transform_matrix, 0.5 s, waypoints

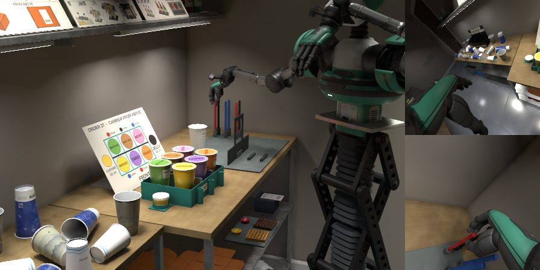R 16 -930 198, 0 -13 -99, -5 -99 13, 15, tips 15 31 124, 24 62 126, 6 61 125, -10 40 66, -21 39 59. L 412 178 530, 0 0 -100, -100 0 0, 96, tips 15 12 123, 21 -106 124, 4 -106 125, -13 -107 122, -28 -104 102. Base. Camera 1519 1323 754, -52 -82 -26, -84 54 -1
right matrix: 0.999 -0.046 0.001 0.016 -0.046 -0.991 -0.126 -0.930 0.007 0.126 -0.992 0.198; gripper: 0.015; thumb: 0.015 0.031 0.124; index: 0.024 0.062 0.126; middle: 0.006 0.061 0.125; ring: -0.010 0.040 0.066; little: -0.021 0.039 0.059
left matrix: 0.000 -1.000 0.000 0.412 -1.000 0.000 0.000 0.178 0.000 0.000 -1.000 0.530; gripper: 0.096; thumb: 0.015 0.012 0.123; index: 0.021 -0.106 0.124; middle: 0.004 -0.106 0.125; ring: -0.013 -0.107 0.122; little: -0.028 -0.104 0.102
base: 0.000 0.000 0.000

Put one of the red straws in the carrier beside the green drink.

right matrix: 0.999 -0.047 0.001 0.016 -0.046 -0.991 -0.127 -0.930 0.007 0.127 -0.992 0.196; gripper: 0.008; thumb: 0.015 0.039 0.123; index: 0.024 0.060 0.125; middle: 0.006 0.060 0.125; ring: -0.010 0.041 0.066
left matrix: 0.000 -1.000 0.000 0.412 -1.000 0.000 -0.001 0.178 0.001 0.000 -1.000 0.530
base: 0.000 0.000 0.001
